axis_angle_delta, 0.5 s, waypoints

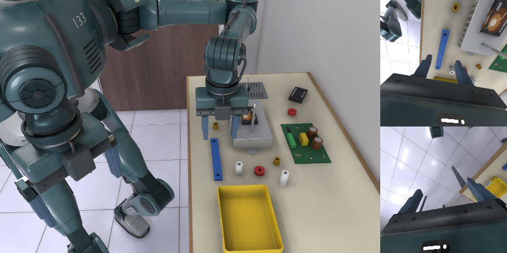R 391 -144 946, 0 0 -100, 0 100 0, 110. L 404 191 843, 1 -1 -100, 73 68 0, 56. Base. Camera 710 -232 1325, -52 54 -66, 74 67 -3

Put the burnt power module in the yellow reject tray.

right position: 0.0 0.0 0.1; rotation: -0.35 -0.93 0.10 0.1
left position: -0.8 11.4 6.0; rotation: 0.23 0.96 0.19 0.2
base: 0.0 0.0 0.0
